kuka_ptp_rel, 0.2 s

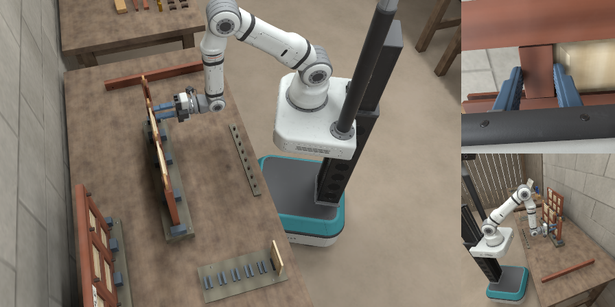R joints -17 47 132 -7 -90 -90, 606 199 193, 91 41 0, 0 0 -100, 35. Torso joints 551. Base. Camera 177 1111 1334, 9 -56 -82, -99 -16 0

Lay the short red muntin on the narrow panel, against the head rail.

PTP_REL {A1 -0.01, A2 0.65, A3 -0.30, A4 0.01, A5 -0.34, A6 -0.05}
GRIP(25.7)
